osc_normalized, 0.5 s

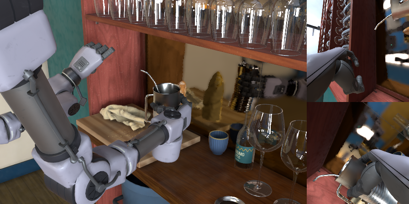R 663 -42 1091, 46 89 6, 88 -46 7, 82, tips 15 0 125, 25 97 127, 5 96 126, -15 95 122, -38 93 108. L 642 194 1217, 96 24 12, -8 68 -73, 16, tips 15 -25 108, 23 -68 109, 5 -43 74, -11 -40 66, -27 -37 60. Base. Camera -154 -600 1486, 74 56 -37, 60 -80 0

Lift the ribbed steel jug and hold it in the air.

[0.120, 0.638, 0.043, -0.014, 0.028, 0.221, -0.39, 0.000, 0.000, 0.000, 0.000, 0.000, 0.000, 0.000, 0.000, 0.000, 0.000, 0.000, 0.000, 0.000, 0.000, 0.000, 0.030, -0.062, -0.008, 0.001, -0.024, -0.010, 0.66, 0.000, 0.000, 0.000, 0.000, 0.000, 0.000, 0.000, 0.000, 0.000, 0.000, 0.000, 0.000, 0.000, 0.000, 0.000, 0.000, 0.000, 0.000]
